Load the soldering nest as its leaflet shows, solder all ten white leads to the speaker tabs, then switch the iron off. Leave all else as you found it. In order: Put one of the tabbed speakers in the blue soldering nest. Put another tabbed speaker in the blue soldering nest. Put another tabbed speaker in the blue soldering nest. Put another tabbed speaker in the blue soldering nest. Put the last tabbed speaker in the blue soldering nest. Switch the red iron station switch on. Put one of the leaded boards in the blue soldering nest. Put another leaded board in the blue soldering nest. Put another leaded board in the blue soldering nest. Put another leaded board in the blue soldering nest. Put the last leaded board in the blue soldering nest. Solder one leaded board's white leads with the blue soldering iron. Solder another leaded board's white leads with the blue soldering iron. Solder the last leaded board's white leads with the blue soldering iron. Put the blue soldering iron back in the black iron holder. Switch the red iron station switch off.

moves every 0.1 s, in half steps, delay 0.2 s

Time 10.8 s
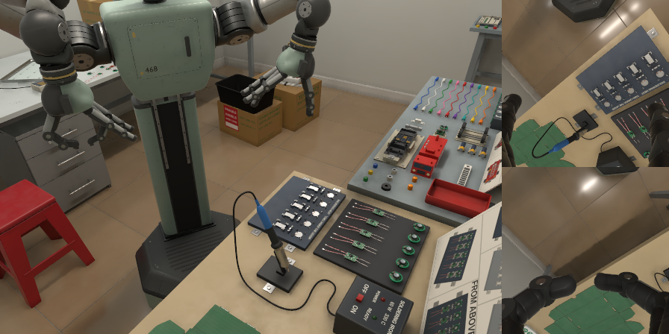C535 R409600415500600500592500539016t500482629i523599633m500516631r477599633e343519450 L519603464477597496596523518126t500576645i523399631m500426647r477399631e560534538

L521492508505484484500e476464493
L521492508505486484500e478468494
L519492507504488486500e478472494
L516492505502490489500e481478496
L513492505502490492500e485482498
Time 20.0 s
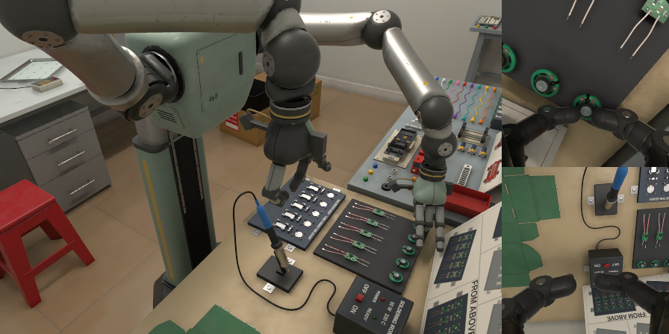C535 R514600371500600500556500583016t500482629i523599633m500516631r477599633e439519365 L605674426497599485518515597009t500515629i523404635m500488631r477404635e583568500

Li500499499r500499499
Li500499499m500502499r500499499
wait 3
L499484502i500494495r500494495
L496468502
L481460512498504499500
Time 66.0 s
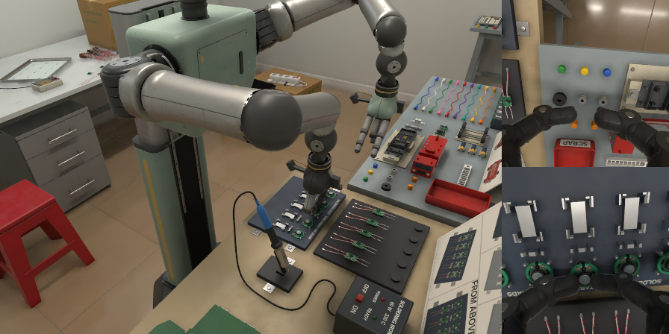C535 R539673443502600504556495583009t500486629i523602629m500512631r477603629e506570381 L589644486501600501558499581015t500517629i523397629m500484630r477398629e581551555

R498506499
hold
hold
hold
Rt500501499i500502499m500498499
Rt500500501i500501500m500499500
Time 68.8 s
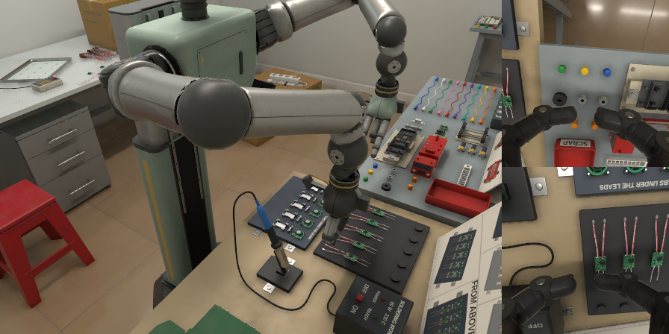C535 R546654396501600502556498583016t500482629i523602630m500516631r477603629e484556362 L589644486501600501558499581015t500517629i523397629m500484630r477398629e581551556

R513474396497500501500
R511474399497500501500
R508482412
R506496439497500501500
R503504464
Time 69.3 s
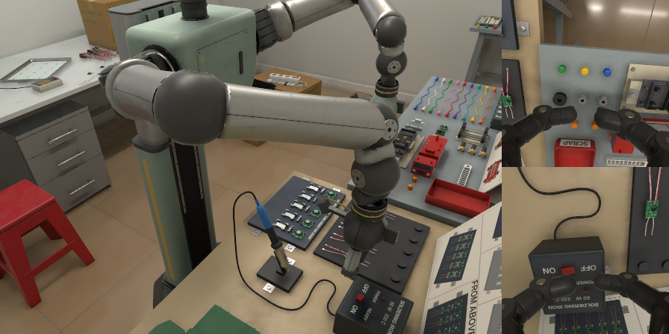C535 R550648368500600501556499583016t500482629i523602630m500516631r477603629e479552360 L589644486501600501558499581015t500517629i523397629m500484630r477398629e581551556

hold
hold
hold
hold
hold
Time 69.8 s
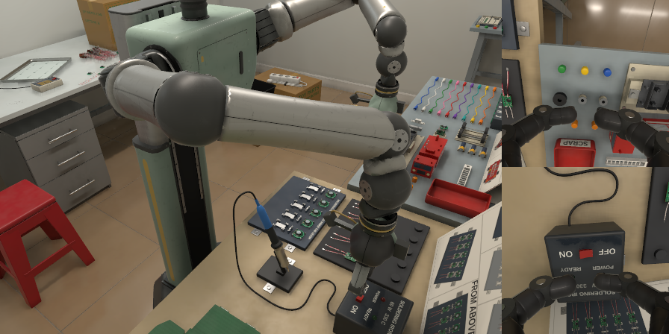C535 R550649364500600500556500583016t500482629i523602630m500516631r477603629e480553360 L589644486501600501558499581015t500517629i523397629m500484630r477398629e581551556

hold
R499498502
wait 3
R497500501t500503502i500496503m500499502r500495504
Rt500515507i500480515m500500511r500475518
Rt500532509i500443526m500495519r500442527
Rt500546503i500422523m500493520r500421523
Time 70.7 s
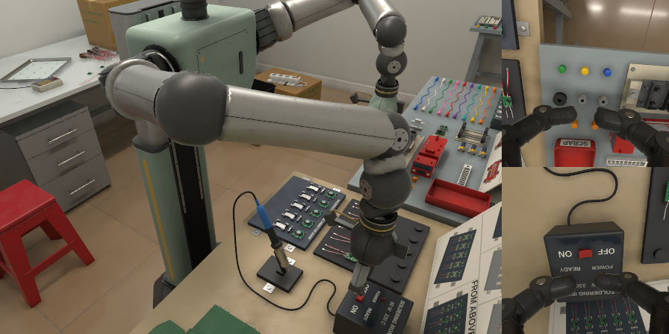C535 R550649364500600500556501583014t500484630i523599632m500516632r477600631e480553360 L589644486501600501558499581015t500517629i523397629m500484630r477398629e581551556

Rt500545494i500428511m500492513r500433512
Rm500493505r500459500
Rr500482498
Rt500512491i500492498m500488499r500493498
Rt500506494i500493492m500473490r500495493
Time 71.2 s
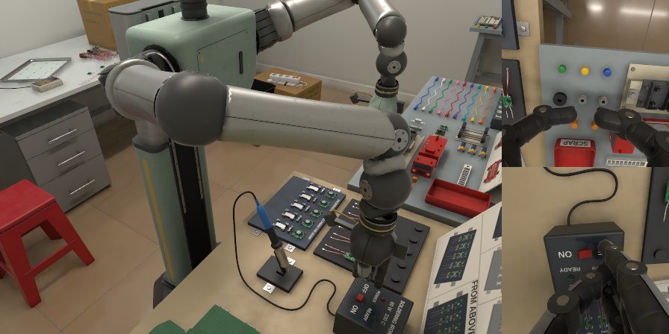C535 R550649364500600500556501583000t500520643i523514656m500531658r477512656e480553360 L589644486501600501558499581015t500517629i523397629m500484630r477398629e581551556

Rt500492499i500494477m500474475r500498476
Rt500483500i500500461m500481458r500504459
Rt500479501i500505462m500487457r500511464
Ri500510477
Rt500490502m500493480
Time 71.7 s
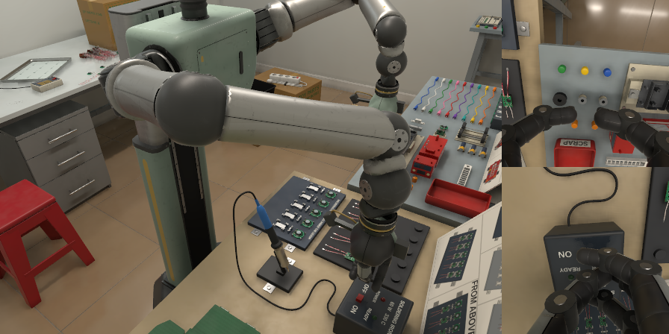C535 R550649364500600500556501583000t500516638i523502624m500527640r477501624e480553360 L589644486501600501558499581015t500517629i523397629m500484630r477398629e581551556

Rt500494501i500505497m500500494r500504497
Rt500498501m500500498r500502496
R497508498m500499499
R492524493500502500500t500500501
R491534492m500499499
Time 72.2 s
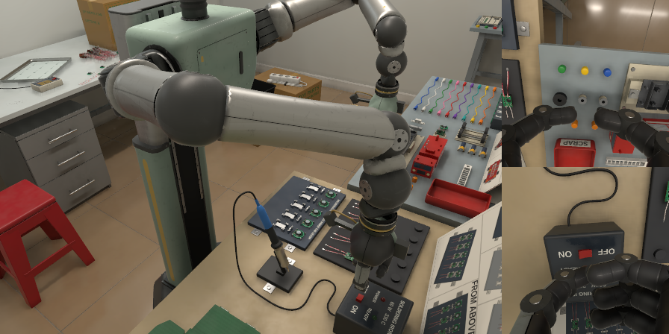C535 R550649364500600500556500583000t500499643i523511608m500514610r477511609e480553360 L589644486501600501558499581015t500517629i523397629m500484630r477398629e581551556

R492532493t500501501m500499499
R496526495m500499499
R497522498e511510504
R497514501t500501500m500499499
Rt500500501
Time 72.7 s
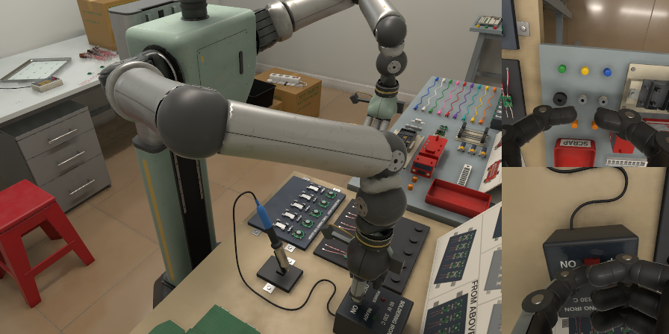C535 R549657362499600500557500582000t500499644i523511608m500512609r477511608e481557359 L589644486501600501558499581015t500517629i523397629m500484630r477398629e581551556

R498494503m500499500
R498476503
R499460502
R497452501
R497464501
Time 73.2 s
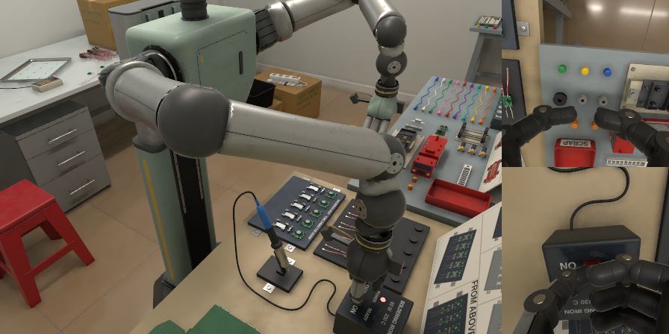C535 R549655362500600500557500582000t500500645i523511608m500511608r477511608e480555359 L589644486501600501558499581015t500517629i523397629m500484630r477398629e581551556

R497482501
hold
hold
hold
Rt500497501i500501504m500501504r500501504
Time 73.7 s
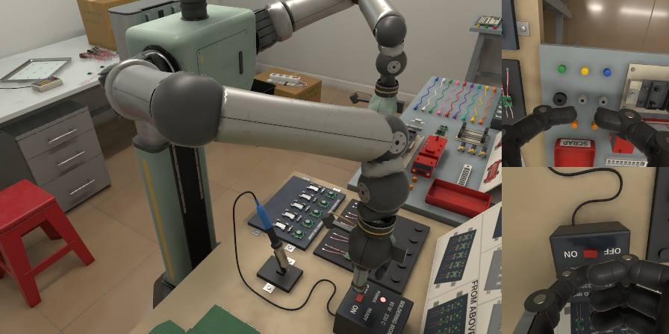C535 R549649362500600500557500582000t500500645i523511608m500511608r477511608e479553360 L589644486501600501558499581015t500517629i523397629m500484630r477398629e581551556

Rt500479506i500509521m500509521r500510521
Rt500454507i500533537m500533536r500534537
Rt500438502i500550533m500549533r500550533
Rt500443495i500552516m500552516r500552516
Rt500460492
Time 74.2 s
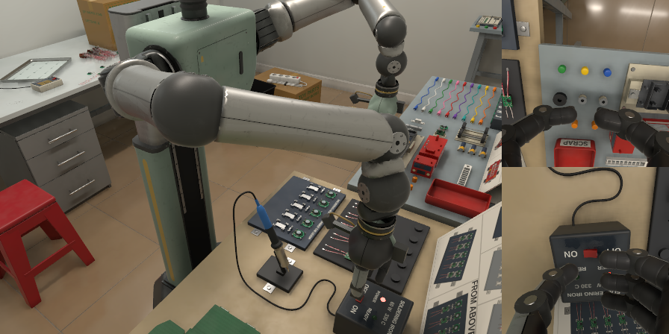C535 R549649362499600500557501582058t500464653i523540644m500540644r477541644e479553360 L589644486501600501558499581015t500517629i523397629m500484630r477398629e581551556

Rt500479493i500515499
Ri500505499m500505499r500505499
hold
R492498502504502500500t500502499i500496500m500496500r500496500 L494500494t500503500m500496500
R484498504513508498500t500506499i500492500m500492500r500492500 L490504482t500504500
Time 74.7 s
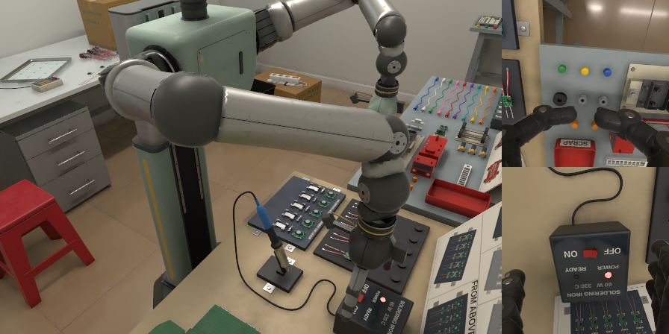C535 R549649362499600500557501582126t500426646i523573647m500574647r477574647e479553360 L589644486501600501558499581015t500517629i523397629m500484630r477398629e581551556

R475498506519512495500t500509500i500490500m500490500r500490500 L487506471
R470498508524514495500t500510500i500490500m500490500r500490500 L484506465
R466498510528516496500t500509500i500490500m500490500r500490500 L480508460498498499500
R463498511531516495500t500508500i500489500m500489500r500489500 L478510454
R462498512531518495500t500506500i500489500m500489500r500489500 L479512450
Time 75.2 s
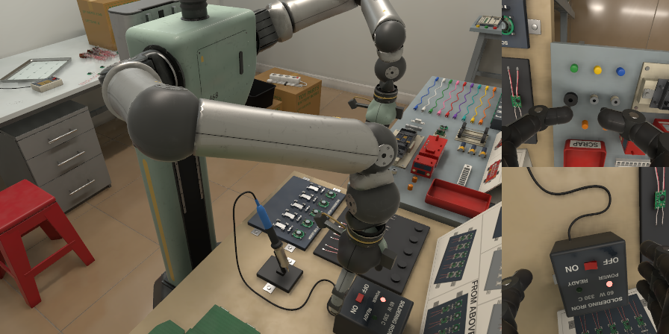C535 R543649365503598518565484574105t500437646i523560647m500560647r477560647e469556353 L586646478501600501558499582023t500521628i523397629m500481630r477398629e583551548

R462498512531518495500t500506500i500489500m500489500r500489500 L477514444
R462498512533518496500t500507499i500489500m500489500r500489500e442524480 L476514443499498502500e507502434
R462498512534518494500t500508499i500489500m500489500r500489500e440526483 L476514446e504498439
R461498514534520494500t500509499i500488500m500488500r500489500 L476514446
R461498514531518495500t500509500i500488500m500488500r500488500 L476514446
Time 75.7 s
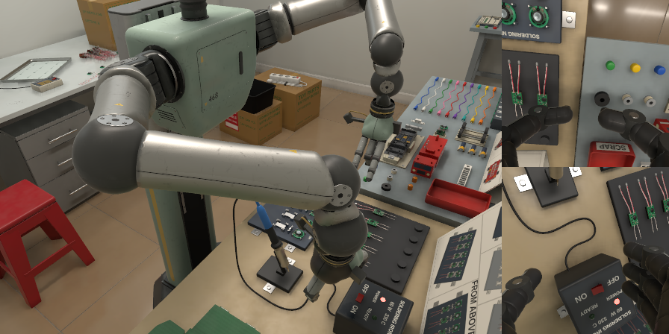C535 R534648368513589544575462554079t500447645i523543647m500543647r477543647e452563347 L580650463501600500557499582023t500521628i523397629m500481630r477398629e585551532

R461500514531518495500t500510500i500488500m500488500r500488500 L476512446498498499500
R463500515532518493500t500510500i500495500m500495500r500495500 L476514446
R463498515534518494500t500510500i500495500m500495500r500495500 L475514445
R461498514531518495500t500510500i500497500m500497500r500496500 L476514446
R460500516531518495500t500511500 L477514444499498502500
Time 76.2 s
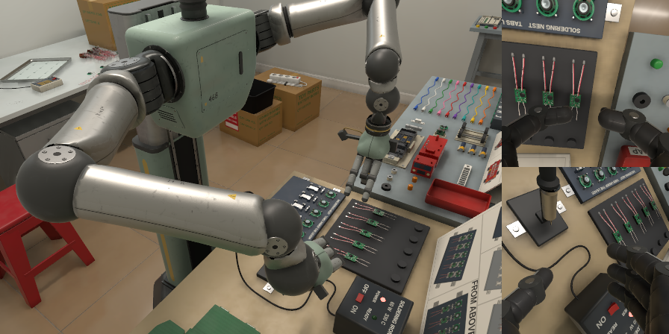C535 R524648372526572565580446527053t500459645i523530647m500530647r477531647e433572345 L574654448501600500556499583023t500521628i523397629m500481630r477398629e585554516

R462500517532518493500t500503499i500497499m500497499r500497499 L476514446
R462500517534518494500t500512497i500492498m500492498r500492498 L476514446e485508442
R463498515532518493500t500502500i500499500m500499500r500500499 L478514447
R462500517532518493500t500501500r500501500 L478514447498498499500
R462500517531518495500t500500501i500504501r500504501 L476514446
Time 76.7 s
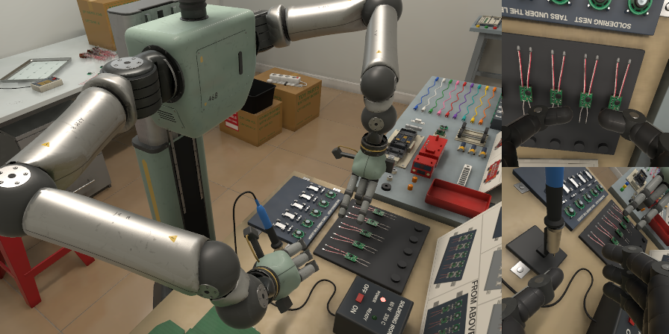C535 R515648376541549577579439496035t500471644i523523646m500524646r477523646e415579347 L568658433500600500555500583023t500521628i523397629m500481630r477398629e581557500

R464500518531518495500i500502500m500502500r500502501 L478512447
R464500518532520493500 L478514447497498501500
R464500518532520493500 L478514447
R461500519531518495500 L476514446
R463500520531518495500 L477512449e466514445
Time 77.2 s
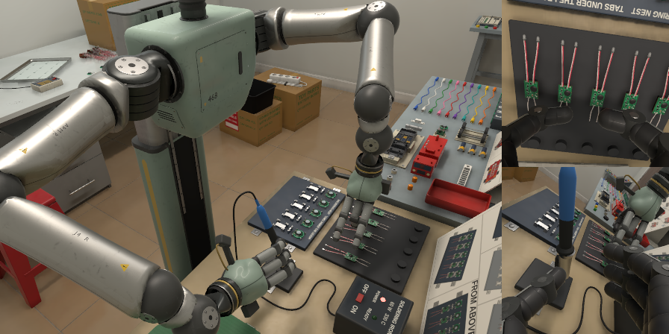C535 R505647380557523579573441465038t500471645i523527646m500527646r477527647e400582353 L562662417500600499554501584023t500521628i523397629m500481630r477398629e575562486

R463500520534518494500 L477512449e465512449
R465500519532518493500 L480512455498498499500e467512454
R467500516527516493500 L483512462
R472500516524516495500 L489514472
R476500516521514496500 L494518487
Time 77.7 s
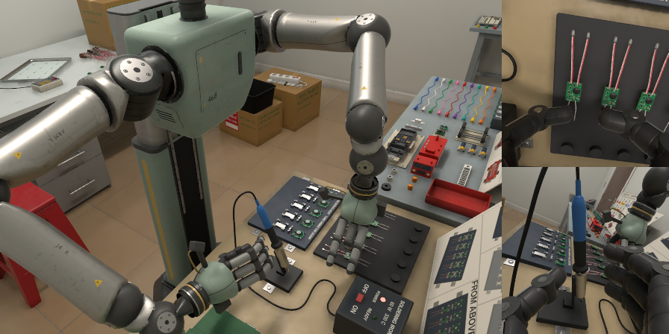C535 R496647384570499572563452438038t500471645i523527646m500527646r477527647e394583356 L556666404500600499553501585023t500521628i523397629m500481630r477398629e567565473

R483498513516510496500 L498514496
L499506502
L499500502499500502500
hold
R499498502
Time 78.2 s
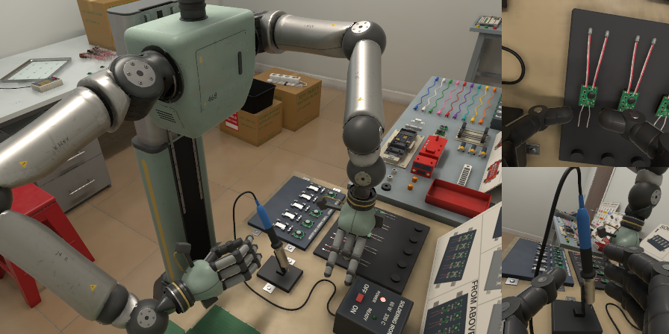C535 R492647386574490566557459429038t500471645i523527646m500527646r477527647e394585356 L555669402500600499553501585023t500521628i523397629m500481630r477398629e565567471

L500504504500502500500
L500516504500508500500
L500524504500510500500
L501524503500508500500
L501520503
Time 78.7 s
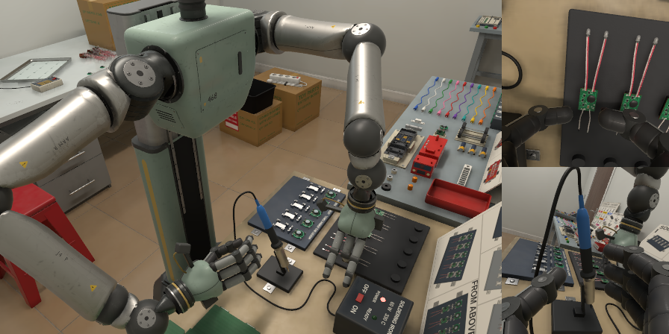C535 R492647386574489566557459429038t500471645i523527646m500527646r477527647e394585356 L555672402499600499557501582023t500521628i523397629m500481630r477398629e565569470

L498516503
L498510503
hold
L499500502
hold
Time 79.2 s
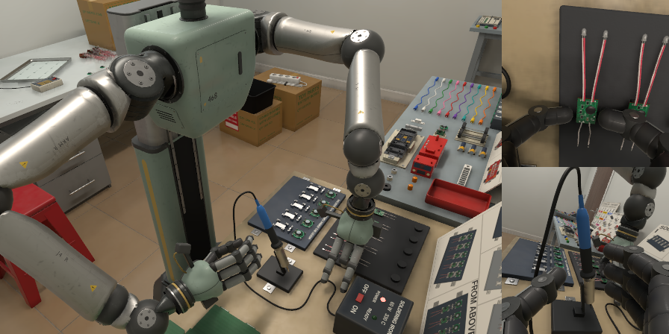C535 R492647386574489566557459429038t500471645i523527646m500527646r477527647e394585356 L555676402499600499558501581023t500521628i523397629m500481630r477398629e564572470

hold
hold
hold
L501498505
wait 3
Lt500496500m500503500
Lt500494500m500505500
hold
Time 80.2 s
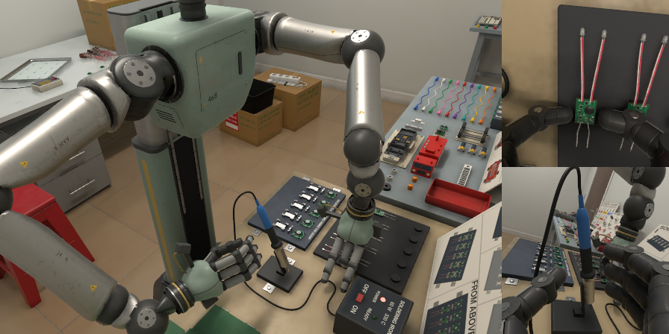C535 R492647386574489566557459429038t500471645i523527646m500527646r477527647e394585356 L555676402499600499558501582023t500521628i523397629m500481630r477398629e565572470

Lm500505500
Lt500497500m500505500
Lt500501500i500501501m500502499
Lt500500499i500506505m500504498r500504504
Lr500506505
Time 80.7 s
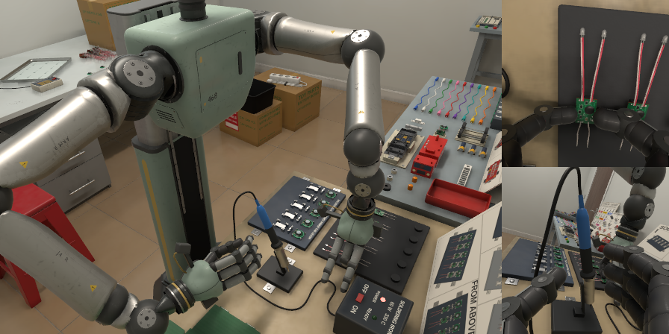C535 R492647386574489566557459429038t500471645i523527646m500527646r477527647e394585356 L555676402499600499558501581013t500516629i523397629m500485631r477398629e565572470

Lt500497499i500506505m500504499r500506505
Li500506505r500506505
Li500506505r500506504
Li500506504r500504503
Li500502501
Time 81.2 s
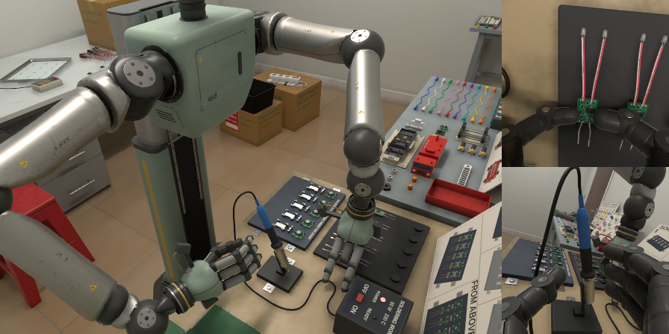C535 R492647386574489566557459429038t500471645i523527646m500527646r477527647e394585356 L555676402499600499558501582011t500516628i523405635m500487630r477405635e565572470

Li500499499r500497498
Lt500499500i500497498m500502499r500498498
Li500497498r500499499
Li500497498r500498499
Lr500497498
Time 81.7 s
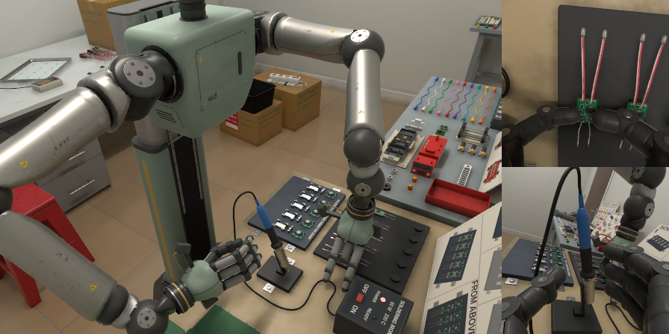C535 R492647386574489566557459429038t500471645i523527646m500527646r477527647e394585356 L555676402499600499558501582010t500515628i523407637m500487630r477406636e565572470

Lr500497498
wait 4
L501482503i500492493r500494495
L499464506
L495454525r500494495
L489454549
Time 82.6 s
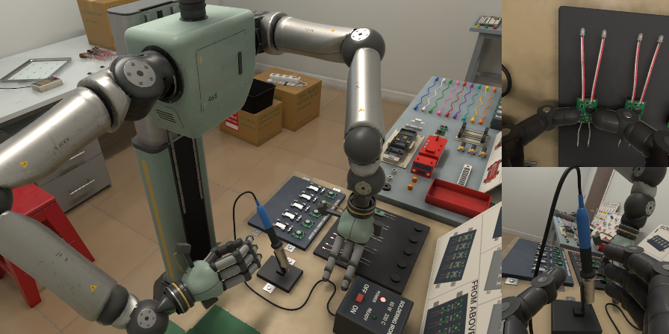C535 R492647386574489566557459429038t500471645i523527646m500527646r477527647e394585356 L555673402499600499558501581010t500515628i523399631m500488630r477399631e565569471

L485468580499500502500e545470562
L481486603e549480574
L477496612499500502500e550492581
L477498609e541494576
L477500612e537494578
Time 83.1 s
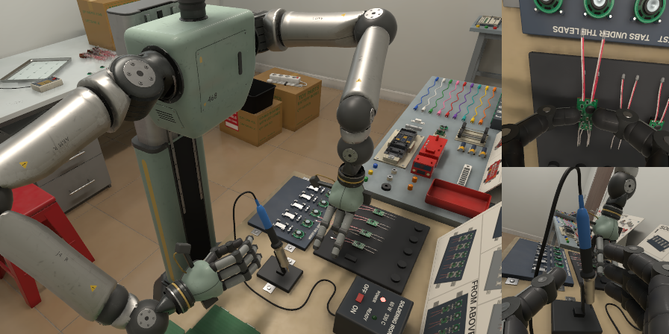C535 R492647386574489566557459429038t500471645i523527646m500527646r477527647e394585356 L551666424499600498558503581010t500515628i523396628m500488630r477396628e577563488

L477500612500502500500e531498577
L476500614e529500580
L477502612499500502500e523500579
L478502608
L479504602
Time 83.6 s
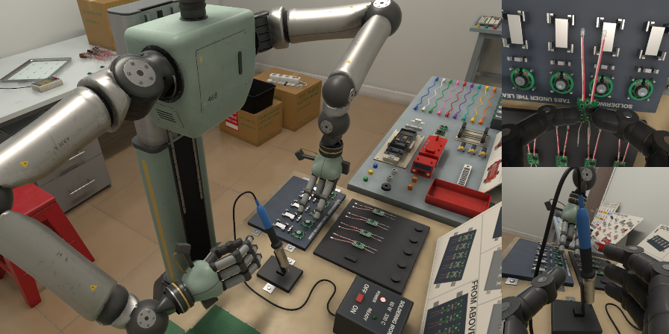C535 R492647386574489566557459429038t500471645i523527646m500527646r477527647e394585356 L545667453499600496559504581010t500515628i523396628m500488630r477396628e585562510

L485514575
L491522546
L496514523
L498504508
L499500502
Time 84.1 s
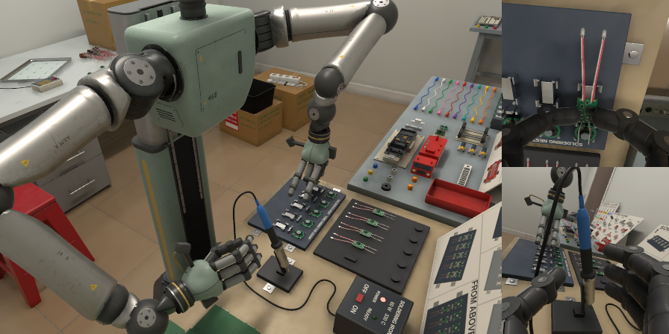C535 R492647386574489566557459429038t500471645i523527646m500527646r477527647e395585356 L542670471498600496558504581010t500515628i523396628m500488630r477396628e588565522

hold
hold
hold
L499510502501500503500
L499518502502500504500
L501518503502500504500
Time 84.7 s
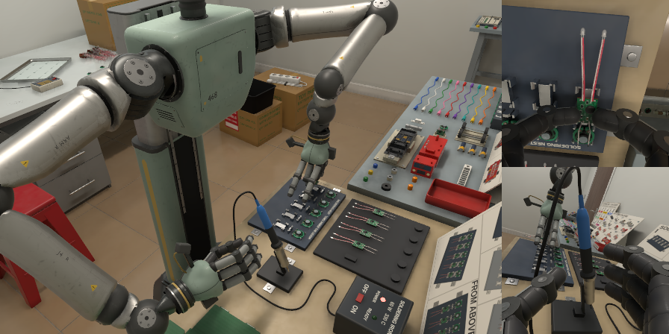C535 R492647386574489566557459429038t500471645i523527646m500527646r477527647e395585356 L542671470497600497558504581010t500515628i523396628m500488630r477396628e588566522

L499514502
L499514502
L499512502
hold
hold
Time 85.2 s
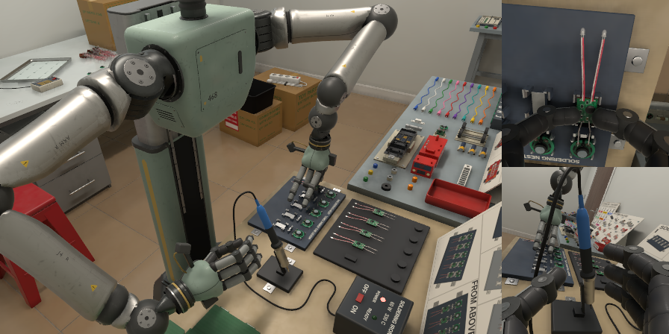C535 R492647386574489566557459429038t500471645i523527646m500527646r477527647e395585356 L542675470495600498558504581010t500515628i523396628m500488630r477396628e588570522

hold
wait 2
Lm500501500
Lt500501500m500499500
hold
Lt500502500
